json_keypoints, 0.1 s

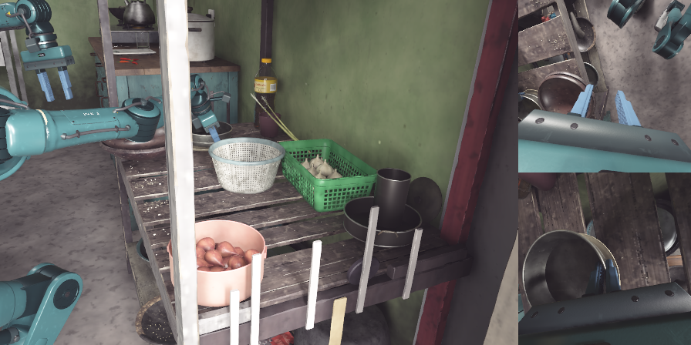R 730 -328 47, 43 -16 -89, -68 -70 -21, 6. L 398 -39 222, 4 -14 -99, -31 94 -15, 41. Camera -415 -915 462, 86 33 -38, 36 -93 3
{"right": {"points": [678.2, -309.1, 153.2, 739.2, -319.1, 49.5, 721.3, -337.6, 44.1]}, "left": {"points": [392.8, -22.0, 340.7, 388.6, -10.3, 217.5, 407.5, -67.7, 226.5]}}

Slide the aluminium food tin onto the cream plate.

{"right": {"points": [678.7, -309.4, 148.9, 737.6, -321.5, 44.6, 724.0, -335.6, 40.5]}, "left": {"points": [392.8, -21.8, 340.7, 388.5, -10.1, 217.5, 407.5, -67.5, 226.6]}}
